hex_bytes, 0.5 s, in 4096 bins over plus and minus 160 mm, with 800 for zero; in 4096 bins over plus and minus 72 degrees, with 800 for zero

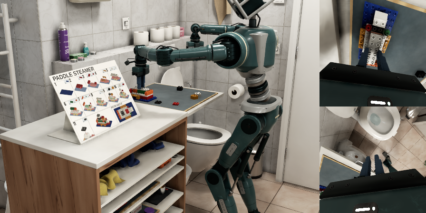R 239 471 2572, 1 100 0, 96 -1 27, 12. L -109 549 2134, 0 100 1, 53 0 85, 25. Base. Camera 1506, 0 30 95, 100 0 0

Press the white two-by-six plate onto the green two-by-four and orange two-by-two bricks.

800800800800800800E327E67EA91680A7E5800FFF800800800
